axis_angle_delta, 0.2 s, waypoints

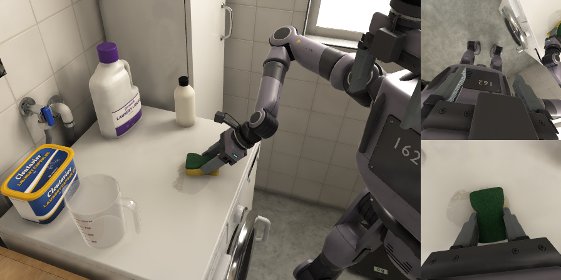R 394 -424 875, 63 -34 -70, -47 -88 0, 46. L 275 -45 1289, 0 0 -100, 0 -100 0, 94. Camera 701 241 1589, -33 -69 -65, -90 43 0

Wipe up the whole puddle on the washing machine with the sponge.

right position: -0.3 -0.7 -0.2; rotation: -0.33 0.87 -0.36 0.5; gripper: 4.5
left position: 0.0 -0.1 0.0
